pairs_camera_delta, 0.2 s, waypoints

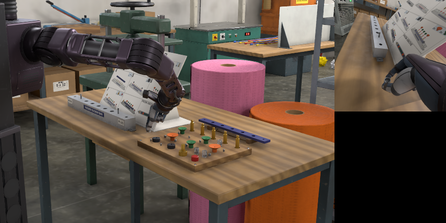R -66 54 1695, -38 89 25, -7 -30 95, 4, tips 13 27 104, 14 50 106, 6 38 52, -9 35 47, -18 35 43. Base. Camera 550, 0 -96 -27

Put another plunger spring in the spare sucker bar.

position x=+2 y=+3 z=+1 rotation rx=-2.0 ry=-0.7 rz=+8.2 grip=-4 thumb thumb_x=+1 thumb_y=+10 thumb_z=-3 index index_x=+1 index_y=-11 index_z=-4 middle middle_x=+0 middle_y=+0 middle_z=+0 ring ring_x=+0 ring_y=+0 ring_z=+0 little little_x=+1 little_y=-1 little_z=+0 | base forward=+0 left=+0 turn_left=+0.0
